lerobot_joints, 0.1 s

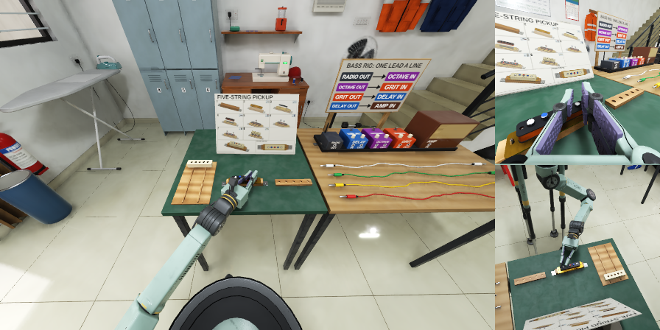R joints -93 53 109 136 140 18 -11, 703 -104 60, 76 -65 -6, -65 -76 0, 14. Torso joints 619. Base. Camera 239 -13 549, 73 -12 -67, -16 -99 0
{"j1.pos": -93.3, "j2.pos": 52.7, "j3.pos": 109.2, "j4.pos": 136.1, "j5.pos": 140.5, "j6.pos": 18.4, "j7.pos": -11.2, "grip.pos": 12, "t1.pos": 618.9, "forward.pos": 0.0, "left.pos": 0.0, "turn_left.pos": 0.0}

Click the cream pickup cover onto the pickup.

{"j1.pos": -93.0, "j2.pos": 54.7, "j3.pos": 106.6, "j4.pos": 137.9, "j5.pos": 139.8, "j6.pos": 19.7, "j7.pos": -13.8, "grip.pos": 12, "t1.pos": 617.5, "forward.pos": 0.0, "left.pos": 0.0, "turn_left.pos": 0.0}
